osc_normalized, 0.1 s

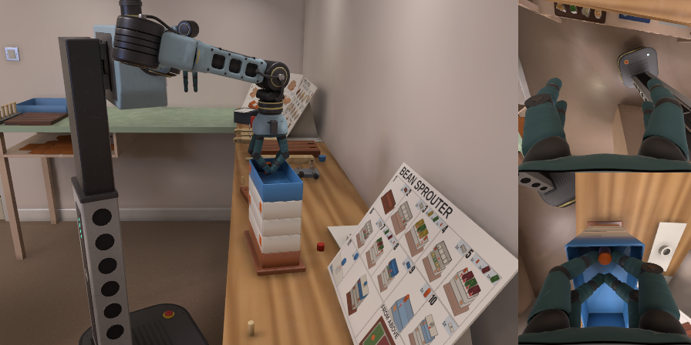R 239 -496 212, 0 0 -100, 94 -33 0, 12, tips 19 -14 131, 19 15 131, -19 5 130, -19 -6 130. L 342 309 302, 0 0 -100, -34 -94 0, 112, tips 19 66 131, 19 -66 131, -19 -66 131, -19 66 131. Base. Camera -284 -1367 543, 47 82 -32, 87 -49 1

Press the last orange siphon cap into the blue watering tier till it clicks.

[0.000, -0.001, -0.013, 0.000, 0.000, 0.000, 1.00, 0.000, 0.000, 0.000, 0.000, 0.000, 0.000, 0.000, 0.000, 0.000, 0.000, 0.000, 0.000, 0.000, 0.000, 0.000, 0.000, 0.000, 0.000, -1.00, 0.000, 0.000, 0.000, 0.000, 0.000, 0.000, 0.000, 0.000, 0.000, 0.000, 0.000, 0.000, 0.000, 0.000, 0.000]
